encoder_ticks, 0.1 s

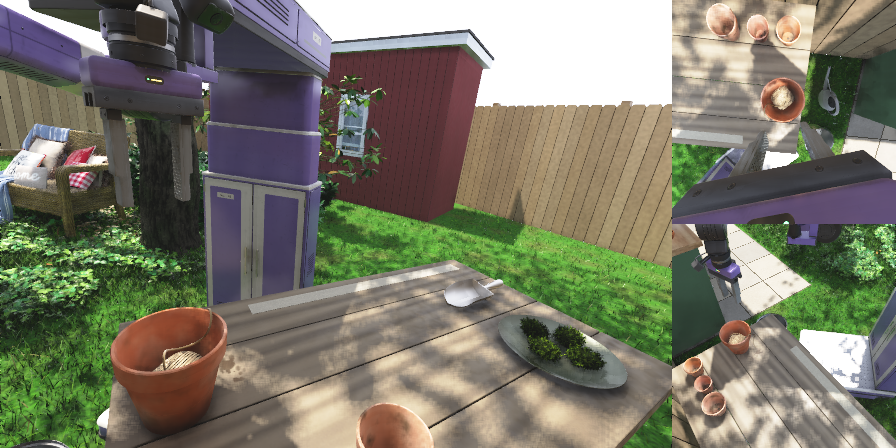R joints 6 99 -78 107 102 -98 39, 648 335 316, 0 0 -100, 90 -44 0, 55. Torso joints 410. Camera 964 645 415, -93 -22 -30, -26 96 9
2113,3179,1159,3266,3213,932,2494,55,410

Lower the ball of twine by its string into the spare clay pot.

2120,3197,1187,3275,3242,912,2505,55,410
